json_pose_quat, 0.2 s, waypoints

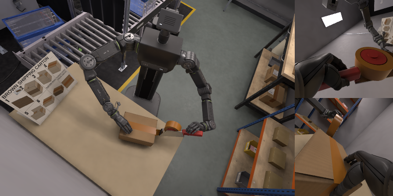R 542 -68 875, 17 35 -92, 40 83 39, 81, tips 12 -12 103, 18 88 105, 3 90 105, -11 90 103, -23 88 86. L 502 326 1006, 76 -62 -19, 20 51 -84, 16, tips 6 -20 104, 18 -47 104, 4 -50 105, -11 -50 103, -26 -52 93. Base. Camera 898 -32 1972, -50 4 -87, -23 96 18
{"right": {"position": [0.542, -0.068, 0.875], "rotation": [0.044, 0.217, 0.956, 0.192], "gripper": 0.081, "thumb": [0.012, -0.012, 0.103], "index": [0.018, 0.088, 0.105], "middle": [0.003, 0.090, 0.105], "ring": [-0.011, 0.090, 0.103], "little": [-0.023, 0.088, 0.086]}, "left": {"position": [0.502, 0.326, 1.006], "rotation": [0.419, -0.129, 0.761, -0.479], "gripper": 0.016, "thumb": [0.006, -0.020, 0.104], "index": [0.018, -0.047, 0.104], "middle": [0.004, -0.050, 0.105], "ring": [-0.011, -0.050, 0.103], "little": [-0.026, -0.052, 0.093]}, "base": [0.000, 0.000, 0.000]}

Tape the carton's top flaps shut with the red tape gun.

{"right": {"position": [0.540, -0.068, 0.872], "rotation": [0.044, 0.218, 0.956, 0.192], "thumb": [0.013, -0.008, 0.104], "index": [0.017, 0.090, 0.104], "ring": [-0.011, 0.090, 0.102], "little": [-0.023, 0.087, 0.086]}, "left": {"position": [0.503, 0.328, 0.998], "rotation": [0.415, -0.136, 0.756, -0.489], "gripper": 0.001, "thumb": [0.017, -0.065, 0.080], "index": [0.017, -0.032, 0.096], "middle": [0.004, -0.043, 0.102], "ring": [-0.009, -0.038, 0.096], "little": [-0.023, -0.044, 0.091]}}
